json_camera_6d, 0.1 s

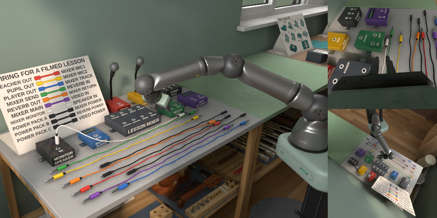R 6 -4 1415, 36 39 85, 84 27 -48, 19. Base. Camera 687, 3 -90 -43
{"arm": {"position": [0.006, -0.004, 1.415], "rotation": [0.413, -0.882, 0.229, 0.837, 0.268, -0.477], "gripper": 0.019}, "base": [0.000, 0.000, 0.000]}

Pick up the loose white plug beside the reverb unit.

{"arm": {"position": [0.006, 0.010, 1.421], "rotation": [0.418, -0.879, 0.230, 0.831, 0.268, -0.487], "gripper": 0.019}, "base": [0.000, 0.000, 0.000]}
